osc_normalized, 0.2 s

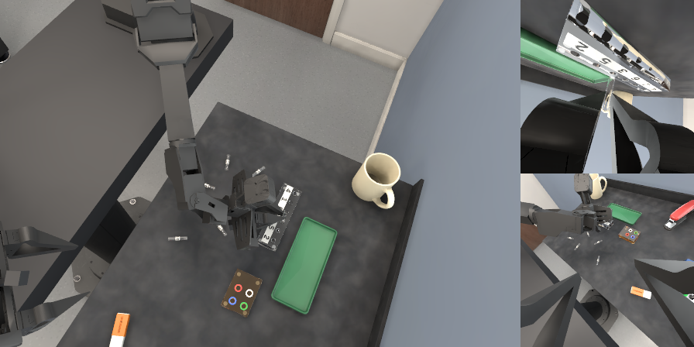R 314 -156 1039, 44 54 -71, 76 -65 -2, 66. L 533 113 859, 73 43 -53, -50 87 1, 7. Camera 547 -148 1544, -12 43 -89, 90 42 8

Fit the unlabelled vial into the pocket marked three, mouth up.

[0.000, 0.000, 0.000, 0.000, 0.000, 0.000, -1.00, 0.010, 0.006, -0.025, 0.001, 0.002, 0.000, 0.93]
